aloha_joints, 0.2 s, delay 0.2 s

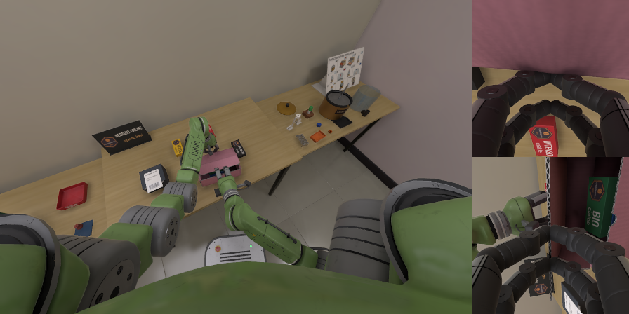R joints -55 -26 7 124 116 65 33, 420 31 1009, 88 23 -41, -39 -10 -91, 0, tips 18 -5 146, 18 5 146, -18 4 146, -18 -5 146. L joints -10 30 0 69 150 105 80, 627 89 886, 19 -9 -98, -22 97 -13, 0, tips 18 6 146, 18 -5 146, -18 -4 147, -18 6 146. Torso joints 808. Base. Camera 98 -7 1640, 52 -5 -85, -9 -100 0
[-0.170, 0.522, 0.005, 1.196, 2.619, 1.838, 1.402, 0.00, 0.018, 0.006, 0.146, 0.018, -0.005, 0.146, -0.018, -0.004, 0.147, -0.018, 0.006, 0.146, -0.968, -0.461, 0.118, 2.156, 2.020, 1.126, 0.583, 0.00, 0.018, -0.005, 0.146, 0.018, 0.005, 0.146, -0.018, 0.004, 0.146, -0.018, -0.005, 0.146, 0.808, 0.000, 0.000, 0.000]

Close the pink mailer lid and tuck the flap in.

[-0.172, 0.515, 0.006, 1.202, 2.617, 1.849, 1.399, 0.00, 0.019, -0.011, 0.138, 0.018, 0.019, 0.133, -0.018, 0.020, 0.132, -0.018, -0.018, 0.133, -0.976, -0.445, 0.071, 2.093, 1.947, 1.039, 0.728, 0.00, 0.018, 0.001, 0.144, 0.018, -0.002, 0.143, -0.018, -0.005, 0.142, -0.018, 0.004, 0.143, 0.807, 0.000, 0.000, 0.000]
